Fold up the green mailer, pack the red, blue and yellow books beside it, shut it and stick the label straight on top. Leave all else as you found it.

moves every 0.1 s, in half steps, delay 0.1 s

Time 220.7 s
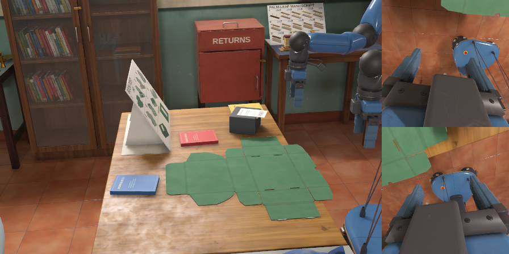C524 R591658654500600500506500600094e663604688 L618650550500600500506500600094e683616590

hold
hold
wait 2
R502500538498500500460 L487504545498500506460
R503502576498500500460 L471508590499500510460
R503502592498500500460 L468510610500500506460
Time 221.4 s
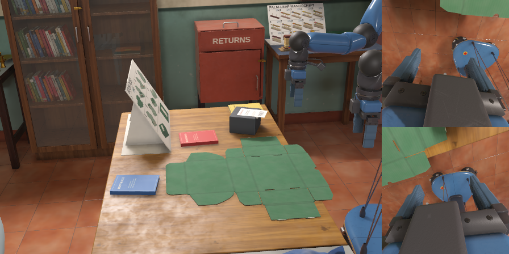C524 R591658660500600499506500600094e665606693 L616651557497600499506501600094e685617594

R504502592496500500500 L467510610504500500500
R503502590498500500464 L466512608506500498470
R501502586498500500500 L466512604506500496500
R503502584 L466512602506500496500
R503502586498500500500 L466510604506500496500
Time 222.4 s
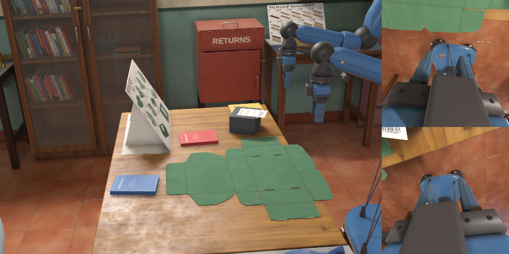C524 R593659706500600494506506600049e672611710 L599656612501600505506495600050e676615604

R503502586498500500500 L466510604506500500500
R503500588 L466510606
R503500582498500500500 L468510600
R503502550 L482504561502500502500
R501500516 L493500520
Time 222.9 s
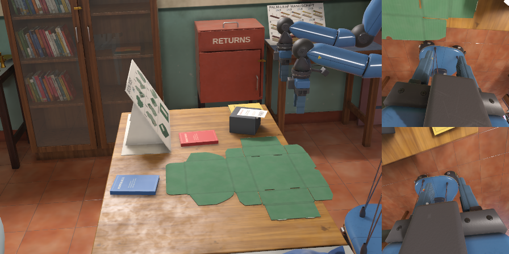C524 R593660732500600491506509599049e671610719 L589660642501600508506492600050e664610614

hold
hold
hold
hold
B501502500
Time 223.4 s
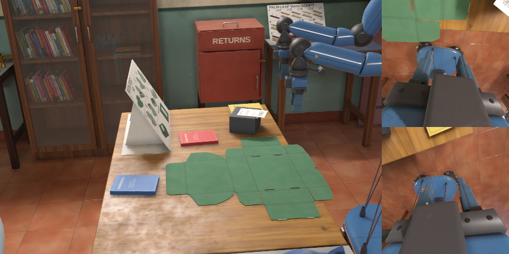C524 R593659732500600491506509599049e671610719 L589659643500600508506492599050e664610614

B504508502
B509517504
B514527506
B518536507
B521543509
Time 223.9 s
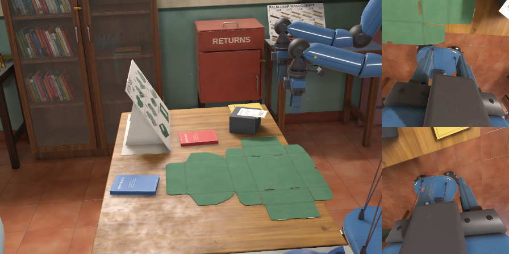C524 R588659722499600491504509599049e664610707 L584659634500600508504492600050e658610602

L498502494 B524549510
B526554511
B527557511
B528559512
B529559513
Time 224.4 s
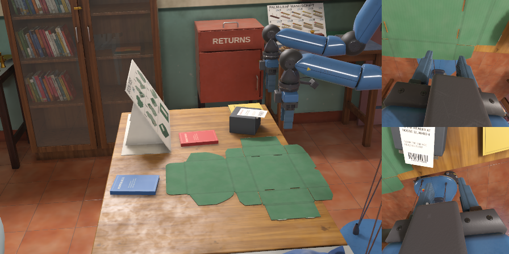C524 R571660692500600491501509600049e649610682 L571659603500600508501492600050e648610577

B529559513
B528556512
B526552510
B523547509
L504496504500500500500 B519540508
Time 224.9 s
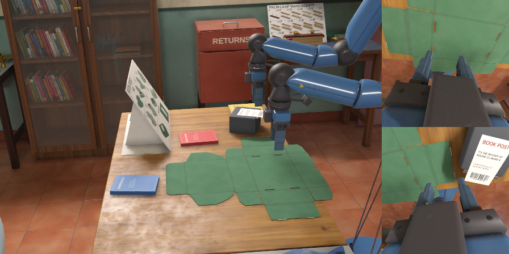C524 R551660650501600491496509600049e628610642 L555660561500600509496491600050e632610538

B516532507
B512524506
L502498506 B507515503
B503506501
hold
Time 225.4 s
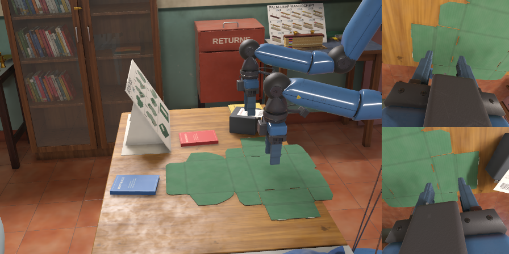C524 R544659633501600492494508599049e622610630 L549660544500600509494491599050e628610525

hold
hold
hold
hold
R474524494 L472524494
